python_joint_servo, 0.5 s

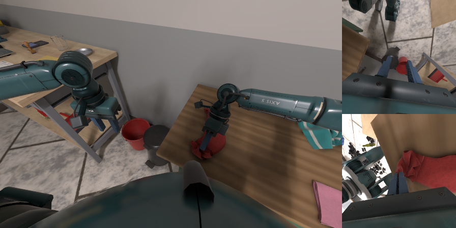R joints 80 33 -96 97 -68 80 -5, 363 -75 858, -46 23 -86, 77 -37 -52, 3. L joints 87 69 -83 132 92 -94 65, 332 253 948, 0 0 -100, -3 100 0, 40. Torso joints 367. Base. Camera 108 12 1294, 67 10 -73, 15 -99 0
right.servo_j([1.399, 0.577, -1.679, 1.686, -1.187, 1.400, -0.092])
right.gripper.move(0.003)
left.servo_j([1.512, 1.206, -1.450, 2.311, 1.598, -1.635, 1.132])
left.gripper.move(0.040)
torso.move(0.367)
base.move(0.000, 0.000, 0.000)

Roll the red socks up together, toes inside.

right.servo_j([1.262, 0.443, -1.622, 1.148, -0.937, 1.647, -0.434])
right.gripper.move(0.000)
